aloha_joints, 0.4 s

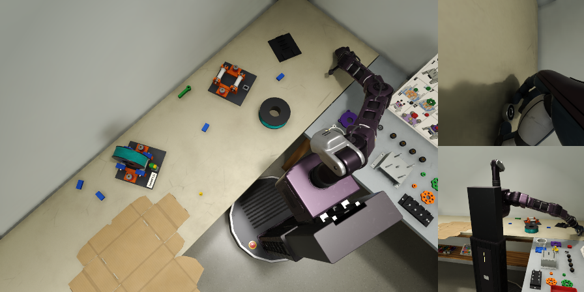R joints 51 65 -78 53 39 -32 31, 484 -614 0, -14 -48 -87, 96 -27 0, 17, tips 13 18 90, 14 58 90, 6 36 62, -8 34 55, -18 33 49. Torso joints 691. Base. Camera 48 325 1305, 26 -14 -96, -50 -87 -1
[0.889, 1.133, -1.368, 0.932, 0.679, -0.561, 0.535, 0.21, 0.013, 0.018, 0.090, 0.014, 0.058, 0.090, 0.006, 0.036, 0.062, -0.008, 0.034, 0.055, -0.018, 0.033, 0.049, 0.691, 0.000, 0.000, 0.000]

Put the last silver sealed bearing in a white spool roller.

[0.891, 1.130, -1.368, 0.931, 0.679, -0.564, 0.533, 0.00, 0.015, 0.033, 0.086, 0.016, 0.044, 0.086, 0.006, 0.036, 0.058, -0.008, 0.034, 0.051, -0.018, 0.033, 0.046, 0.691, 0.000, 0.000, 0.000]
